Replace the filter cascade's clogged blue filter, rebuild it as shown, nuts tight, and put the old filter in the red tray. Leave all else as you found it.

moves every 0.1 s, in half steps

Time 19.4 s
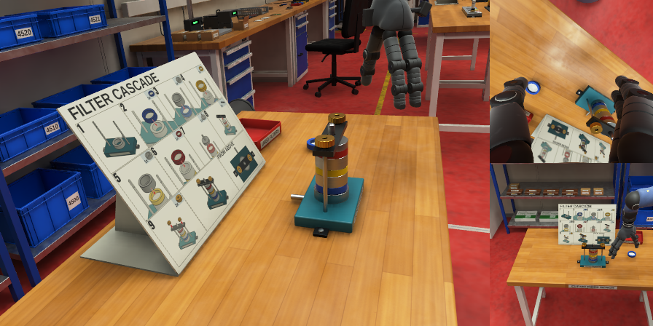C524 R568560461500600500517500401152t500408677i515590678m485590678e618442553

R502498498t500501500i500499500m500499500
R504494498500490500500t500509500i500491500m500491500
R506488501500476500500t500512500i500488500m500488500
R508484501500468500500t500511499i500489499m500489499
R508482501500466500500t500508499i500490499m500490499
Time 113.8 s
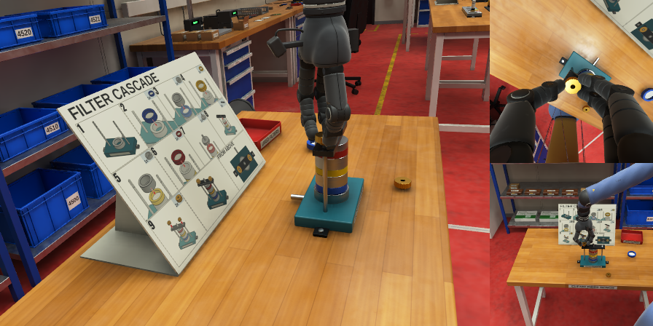C524 R529562409500600500483500599021t500478676i515521678m485522678e592421486

R506496497500394500500
R506496499500400500500
R506496501500404500500
R506496501498404500500e505496488
R504496500500412500500e494508503
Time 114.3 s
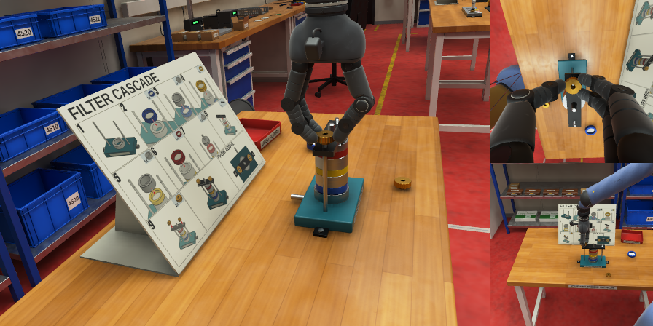C524 R530562409500600500407500537021t500478676i515521678m485522678e598414479

R504498500500444500500
hold
hold
Rt500507497m500493498
R502496498t500508497
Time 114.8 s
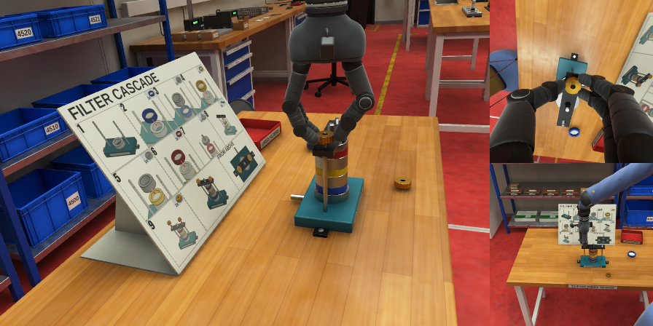C524 R530562410500600500402500521021t500478676i515521678m485522678e598414479

R504484498e491512513
R504472496500502500500e487514525
R513468491500512500500e490510521
R522474480500526500500t500506498i500494498m500495498e486516521
R542488462500548500500e469540527
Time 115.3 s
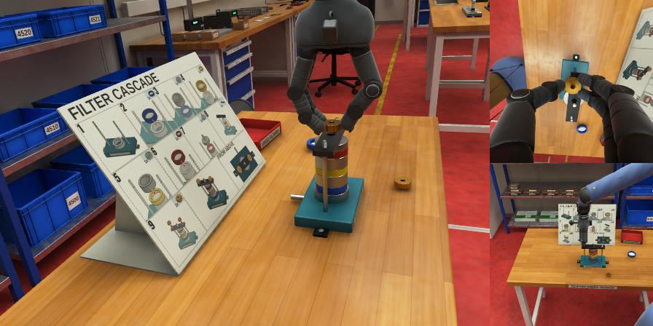C524 R533557407500600499406500534021t500478676i515521678m485522678e596415485

R558502450500568498500t500507497m500494498e452566531
R562512446500578498500t500508497i500492497m500493498e443584526
R562518448502584498500t500509497e451576509
R555528454502586500500e463560490
R551538457500588500500e467558485
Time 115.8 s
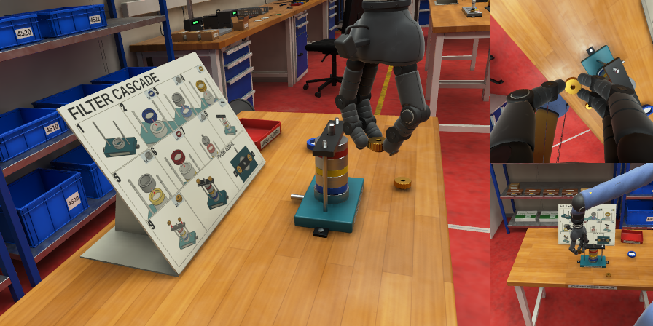C524 R548562394500600500455500589021t500478676i515520678m485522678e585432490

R542552464500590500500e465566486
R531566473500592500500e463576488
R520580484500592500500e463584490
R513590491500590500500e462594496
R509590495500584500500e466592498
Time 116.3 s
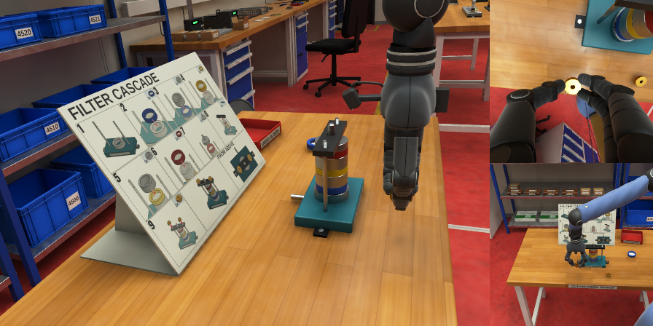C524 R553583389500600500537500593021t500478676i515520678m485522678e576452487

R504580498500574500500e474578499
R504566498500562500500
R504552498500550502500
R504540498500538502500
R502526500500526502500
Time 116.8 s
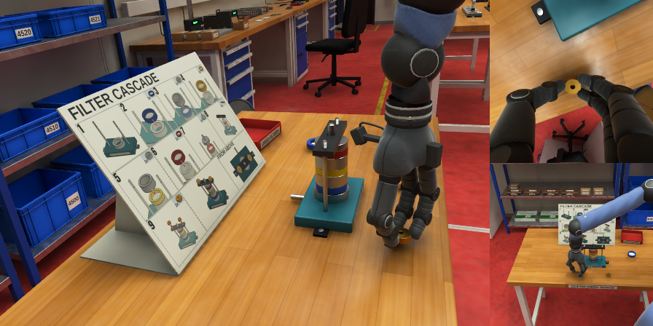C524 R554598389500600500576500565021t500478676i515520678m485522678e571468487

R502514500500516500500
hold
hold
R502498498
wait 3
R500496500
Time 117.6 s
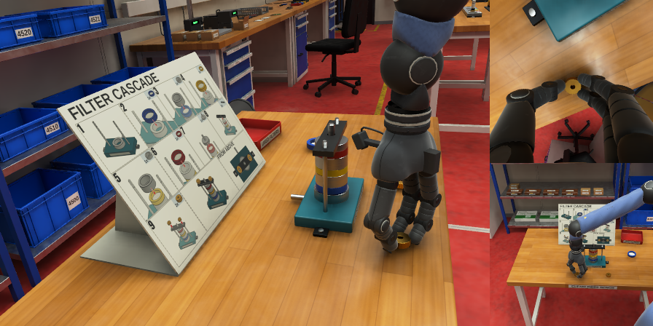C524 R554600389500600500579500561021t500478676i515520678m485522678e570470487

hold
hold
hold
R502498498500498500500t500505498i500496499m500496499
R502498498500496500500t500501500i500499500m500499500
R502496498500498502500t500499500i500501500m500501500
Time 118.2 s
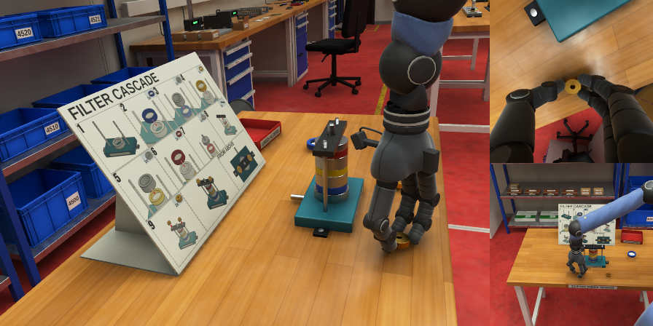C524 R553600389500600500578500563023t500477676i515521678m485523678e570470487

R502492498500504502500t500497500i500503500m500503500
R502482498500508500500t500497500i500504500m500504500
R502470498502510500500t500493500i500508500m500507500
R502452498502516500500t500485500i500515500m500514500
R502434498500522500500t500479500i500521500m500520500
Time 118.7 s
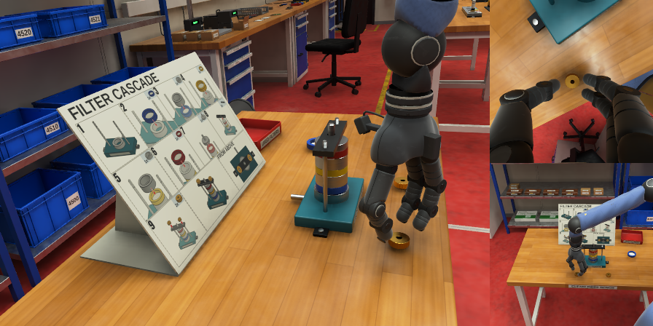C524 R553592389500600500584500554046t500465677i515533678m485534678e571467488

R502414498500528500500t500484500e511458511
R502404500500532500500e515446508
R500400502500536500500e524424503
R495406508502536498500e525428507
R490416517502536498500e523440512
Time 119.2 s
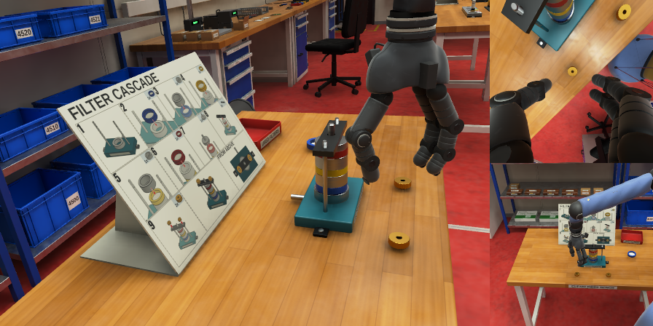C524 R553568391500600500597500526071t500453677i515546678m485546678e576451491

R483430528500536500500e526440521
R476444542500536500500e521454530
R470454553500536500500e512480541
R465470565500536498500e505498553
R460482572502536500500
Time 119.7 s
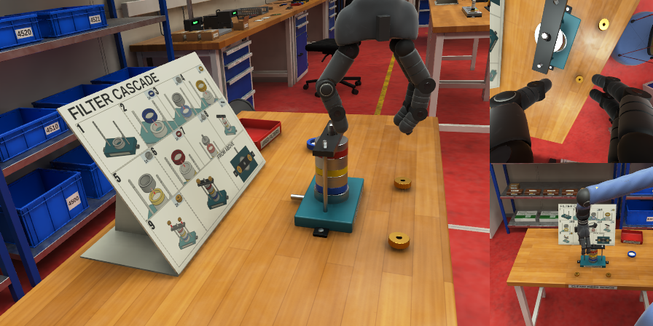C524 R544556405500600500600500492071t500452677i515546678m485546678e581441502

R458490576502534500500
R458498574502532500500e507498549
R463508566500526500500e511488533
R472518551502520500500e505498525
R485536533502514500500e492524517
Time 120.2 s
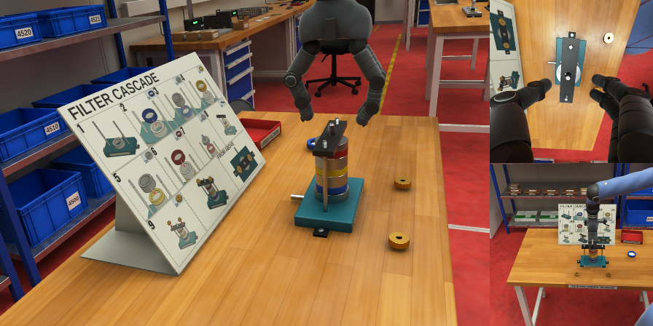C524 R534559422500600500595500467071t500452677i515546678m485546678e583440514

R492550515e485536508
R498550504500502502500e484534500
R502538500500502502500
R504526498
R504516498e487532505
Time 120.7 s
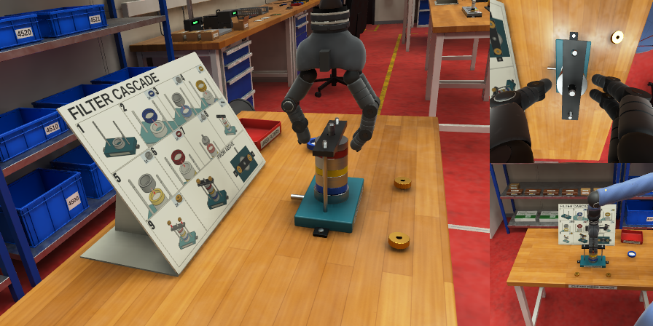C524 R533569423500600500594500465071t500452677i515546678m485546678e580446515

R504506498
hold
hold
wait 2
Rt500504500i500496500m500496500
Rt500512500i500488500m500488500
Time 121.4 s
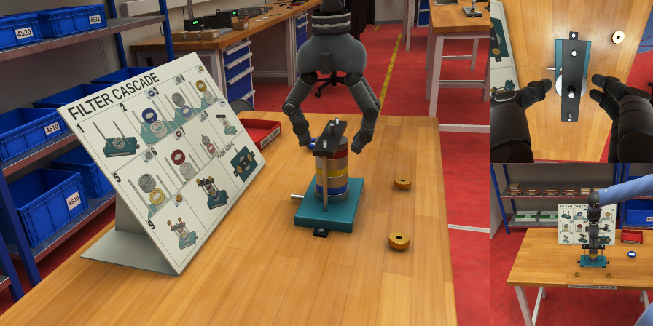C524 R534571423500600500594500465070t500453677i515546678m485546678e579449516

Rt500512500i500488500m500488500
Rt500511500i500488500m500488500
Rt500502499i500499499m500499499
R502498498t500507498i500497499m500497499
Rt500512497i500493498m500493498
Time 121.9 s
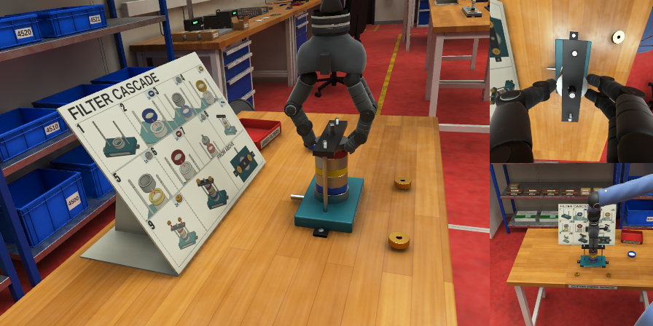C524 R533571423500600500594500465051t500463676i515536678m485536678e579449516

Rt500512497i500492498m500492498
R502494498t500514497i500489498m500489498
R502482498
R502468498i500489498
R502448496
R501434492
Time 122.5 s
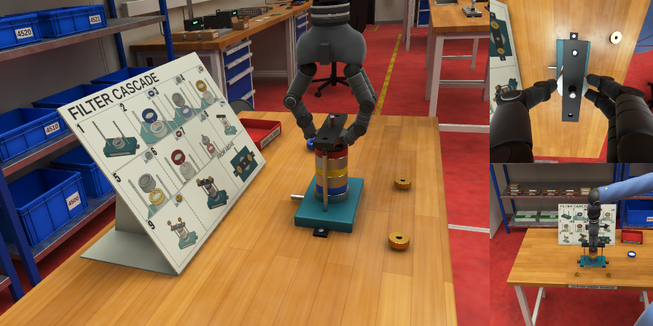C524 R533565423500600500594500465049t500464676i515536678m485535678e580446517

R495440475
R487458454
R477480429e490498423
R467492408e486506400
R467500396e486514388
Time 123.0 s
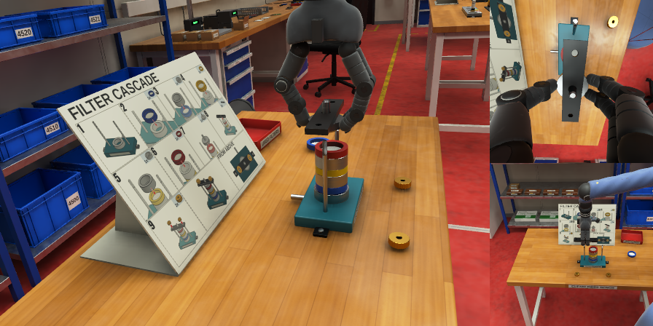C524 R528557409500600500594500465049t500464676i515535678m485535678e580443502

R467500396
R467498396
R466502400
R471522410
R475544429
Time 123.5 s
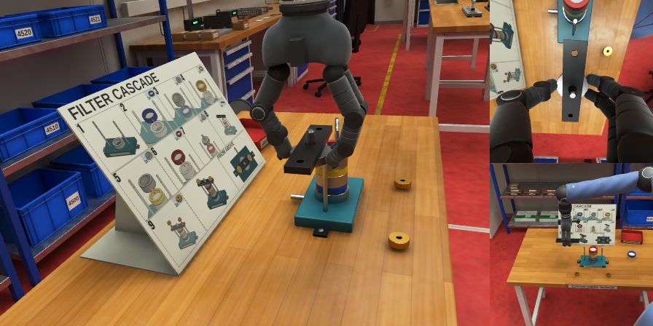C524 R519558385501600501594499465049t500464676i515535678m485535678e578449472

R485572454e488558442
R494592477e485560470
R501600494
R504594498
R504584500
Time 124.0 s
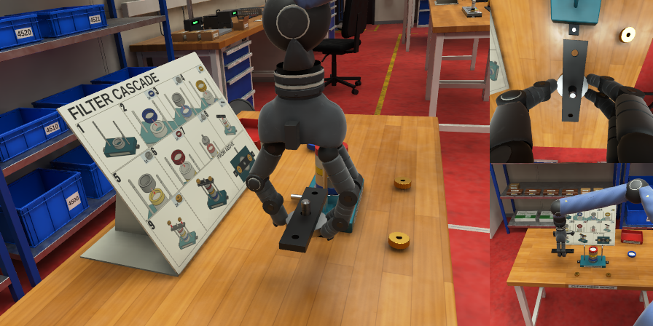C524 R516583376501600501594500465049t500464676i515535678m485535678e574464464

R504572500
R504556500
R504542500
R502528500
R502516500
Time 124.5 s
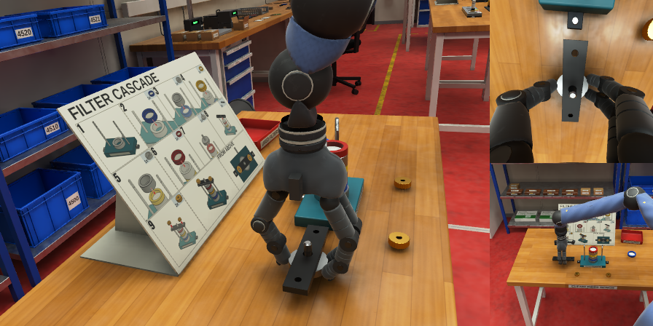C524 R516599376500600500594500465049t500464676i515535678m485535678e572474463

hold
R504498498
hold
hold
R502498498500496500500t500510497i500492498m500492498
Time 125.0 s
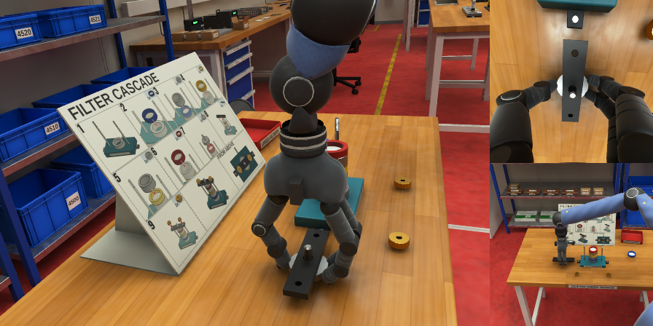C524 R516600376500600500594500465049t500464676i515535678m485535678e572475464

Rt500503499i500497499m500497499
R502496498t500499500i500501500m500501500
R502492498500502500500t500498500i500502500m500502500
R502482500t500497500i500503500m500503500
R502470500t500496500i500504500m500504500
